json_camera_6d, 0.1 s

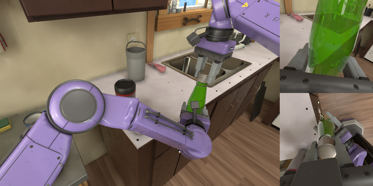R 220 -57 476, 0 80 59, 56 49 -66, 38. L 225 62 587, 32 -42 85, 95 19 -26, 68. Camera 1423, 0 -80 -60
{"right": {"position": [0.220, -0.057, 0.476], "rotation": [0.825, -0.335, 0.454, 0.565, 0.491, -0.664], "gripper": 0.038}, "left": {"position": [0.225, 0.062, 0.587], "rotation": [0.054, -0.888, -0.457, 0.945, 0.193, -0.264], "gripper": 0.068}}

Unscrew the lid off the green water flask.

{"right": {"position": [0.219, -0.057, 0.476], "rotation": [0.827, -0.335, 0.452, 0.563, 0.492, -0.665], "gripper": 0.000}, "left": {"position": [0.225, 0.062, 0.586], "rotation": [0.054, -0.888, -0.457, 0.945, 0.193, -0.264], "gripper": 0.058}}
